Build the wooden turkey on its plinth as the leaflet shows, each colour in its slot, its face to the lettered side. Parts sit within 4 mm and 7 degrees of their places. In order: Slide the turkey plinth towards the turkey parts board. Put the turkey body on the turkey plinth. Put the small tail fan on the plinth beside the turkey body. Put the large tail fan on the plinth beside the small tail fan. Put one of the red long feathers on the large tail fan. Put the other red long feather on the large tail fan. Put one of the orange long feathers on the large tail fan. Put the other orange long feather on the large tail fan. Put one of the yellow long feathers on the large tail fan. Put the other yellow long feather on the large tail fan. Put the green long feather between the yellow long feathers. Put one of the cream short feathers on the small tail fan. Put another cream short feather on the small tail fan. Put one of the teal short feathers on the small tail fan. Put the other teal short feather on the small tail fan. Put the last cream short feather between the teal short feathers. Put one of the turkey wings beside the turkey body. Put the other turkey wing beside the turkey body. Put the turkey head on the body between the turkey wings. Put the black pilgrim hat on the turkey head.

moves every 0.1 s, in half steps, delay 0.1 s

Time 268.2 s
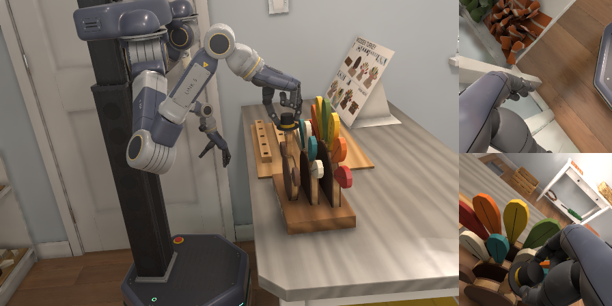C523 R529580472512599499599488505020t515521624i515567626m506545562r490543556l478541551e447590465 L464689666458591506410458512096t515512623i521394624m504394625r487393622l472396602e402596638

R498478502t500487500i500516499m500499507r500498504
R496466502t500489500i500515499m500499508r500497505l501498505
R480450493t500494500m500499507r500499506l501499504
R463438481t500499500i500503500m500500505e490456471
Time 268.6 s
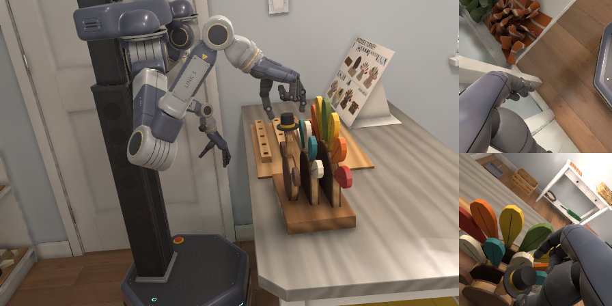C523 R528574472512599499599488505039t515509625i515583625m506544570r490540561l478539554e449587463 L464689666458591506410458512096t515512623i521394624m504394625r487393622l472396602e402596638

R440440470r500500504l500500502e452448466
R423450460m500500502r500500502e420448472
R417456456r500500502l500500502e423460484
R423462460e444476494
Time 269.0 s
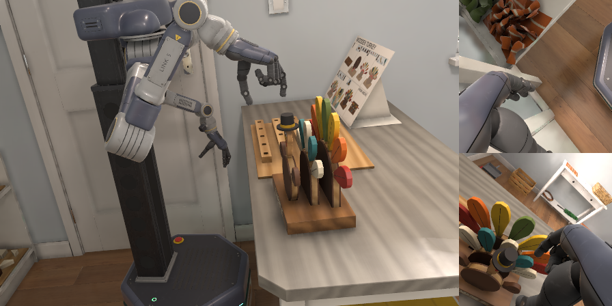C523 R514562464513599499599488504040t515509625i515584625m506544574r490540565l478539557e439577457 L464689666458591506410458512096t515512623i521394624m504394625r487393622l472396602e402596638

R442468472l500500502
R463476481
R483486491l501500501
hold
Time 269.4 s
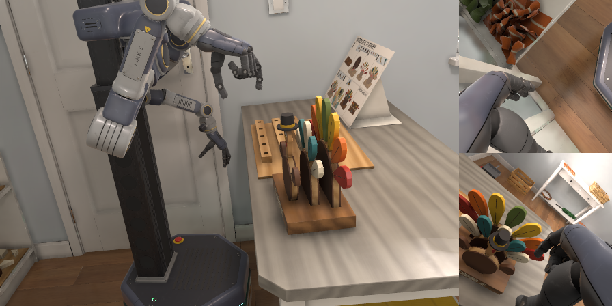C523 R503556458513599499599487504040t515509625i515584625m506544574r490541566l478539559e430573456 L464689666458591506410458512096t515512623i521394624m504394625r487393622l472396602e402596638

hold
R500500502
hold
hold
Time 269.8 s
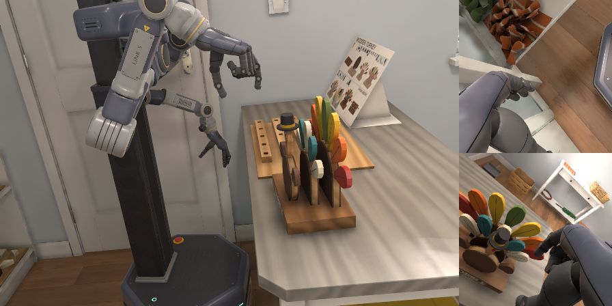C523 R503556458512599499599488505040t515509625i515584625m506544574r490541566l479539559e430572456 L464689666458591506410458512096t515512623i521394624m504394625r487393622l472396602e402596638

hold
hold
hold
hold
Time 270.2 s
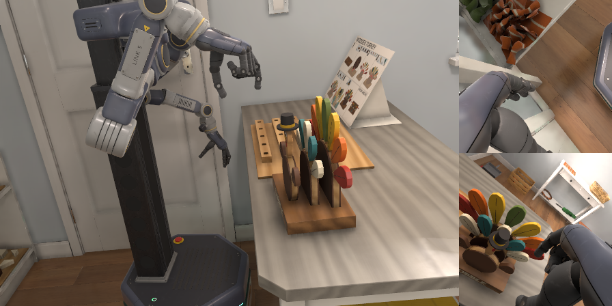C523 R503556458512599499599488504040t515509625i515584625m506544574r490541566l479539559e430572456 L464689666458591506410458512096t515512623i521394624m504394625r487393622l472396602e402596638

done
